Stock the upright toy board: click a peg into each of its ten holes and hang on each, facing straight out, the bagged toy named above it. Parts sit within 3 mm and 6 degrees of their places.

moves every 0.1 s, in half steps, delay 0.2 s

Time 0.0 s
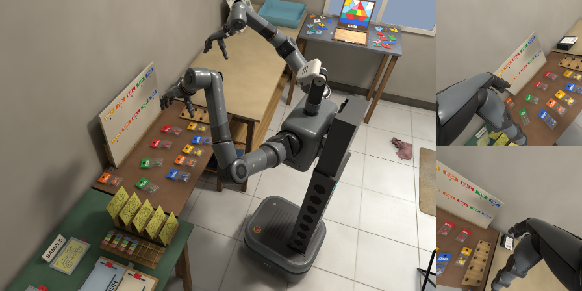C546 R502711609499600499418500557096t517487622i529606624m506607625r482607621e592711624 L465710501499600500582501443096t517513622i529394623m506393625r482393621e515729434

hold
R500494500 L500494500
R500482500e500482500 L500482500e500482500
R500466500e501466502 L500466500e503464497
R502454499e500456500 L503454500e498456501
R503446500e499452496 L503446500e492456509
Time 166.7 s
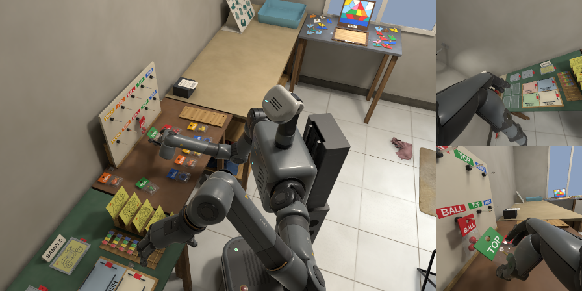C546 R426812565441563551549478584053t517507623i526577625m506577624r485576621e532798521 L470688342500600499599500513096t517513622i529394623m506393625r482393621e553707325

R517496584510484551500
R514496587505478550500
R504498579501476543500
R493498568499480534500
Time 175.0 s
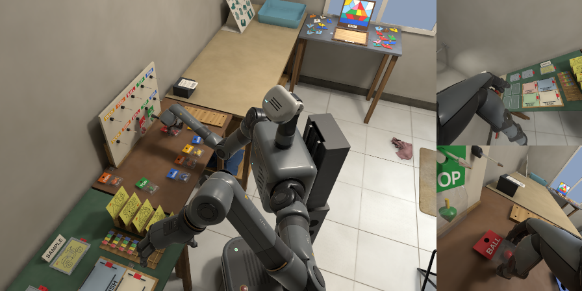C546 R439827596483598508545500589053t517509624i527580625m506579625r485577621e514792523 L470688341500600500599500513096t517513622i529394623m506393625r482393621e553707325

R502440490508504507500
R499436486517508512500
R492442478531512519500
R489452473540516527500e532518482
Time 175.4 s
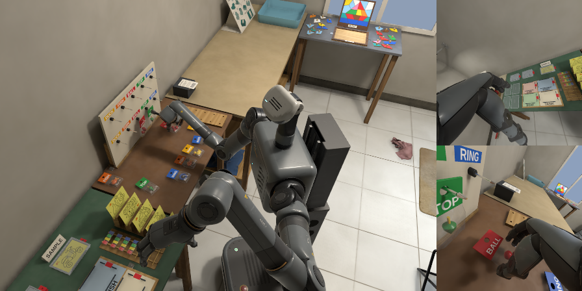C546 R439817595480597513547498588053t517509624i527579624m506578624r485577621e515792522 L470688342500600499599500513096t517513622i529394623m506393625r482393621e553707325

R485456471544516532500e544516510
R485458471545514533500e542512517
R483460473543508537500e538512508
R483460473540500543500e537512504
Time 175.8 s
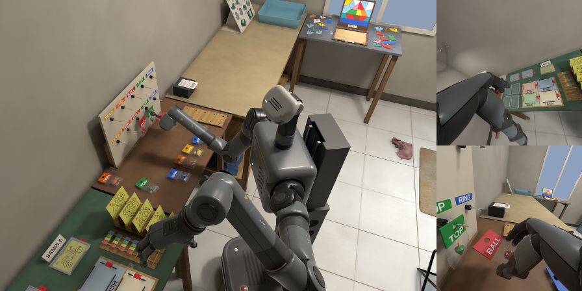C546 R436806590464583543558483580053t517509624i527579624m506578624r485577621e521795520 L470688341500600500599500513096t517513622i529394623m506393625r482393621e553707325

R483458473537496542500e534510501
R483456473537494542500e527508499
R483456473532490543500e530506502
R483456475528482544500
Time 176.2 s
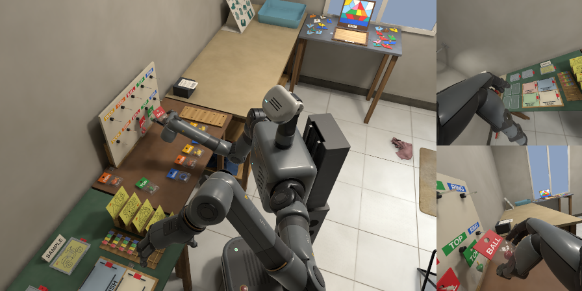C546 R432795585443552564564480574053t517509624i527579624m506578624r485577621e529798521 L470688341500600500599500513096t517513622i529394623m506393625r482393621e553707325

R482454478525476547500
R482456478522474546500
R482454478517468543500
R481454479511464540500
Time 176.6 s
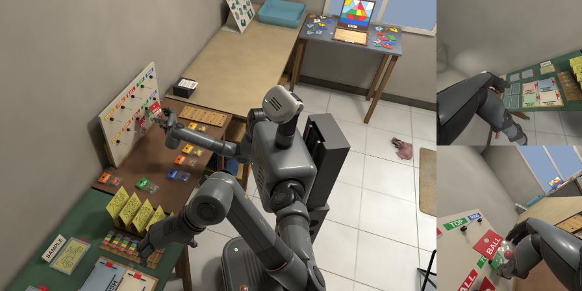C546 R427784579423515562560485579053t517509624i527579624m506578624r485577621e536799522 L470688342500600499599500513096t517513622i529394623m506393625r482393621e553707325

R475458485508466535500
R467466494505470529500
R461482503504482517500
R463492512
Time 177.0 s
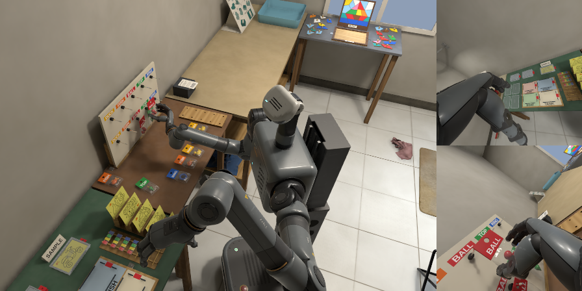C546 R421773574410487540542493591053t517509624i527579624m506578624r485577621e541798527 L471688342500600500599501513096t517513622i529394623m506393625r482393621e553707325

R476498509
hold
hold
hold
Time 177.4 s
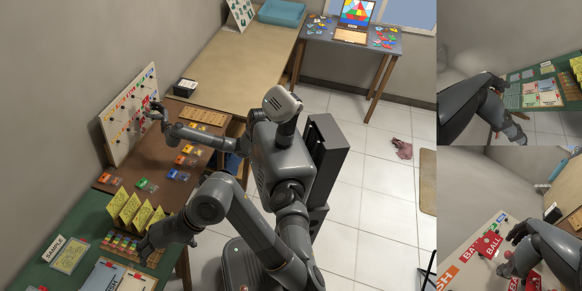C546 R415772576408481536537494593053t517509624i527579624m506578624r485577621e536797530 L470688342500600499599500513096t517513622i529394623m506393625r482393621e553707325

hold
R498500501
hold
hold
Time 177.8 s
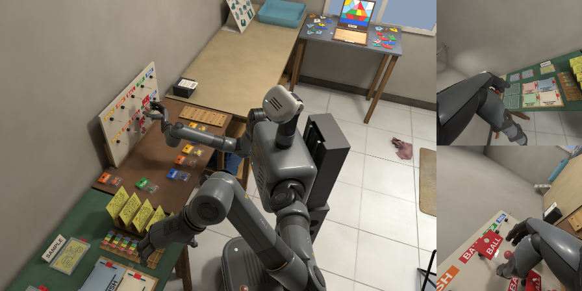C546 R415772576408482536537494593053t517509624i527579624m506578624r485577621e536797530 L470688342500600499599501513096t517513622i529394623m506393625r482393621e553707325

R490500503500498500500
R479502506497498500500
R475502510
R475500510
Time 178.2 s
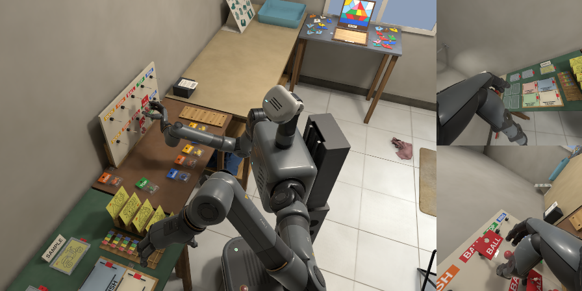C546 R413772576408482535537494593053t517509624i527579624m506578624r485577621e536796530 L471688341500600500599501513096t517513622i529394623m506393625r482393621e553707325

R475500510
R475500510
R478500510e478490510
R481502508
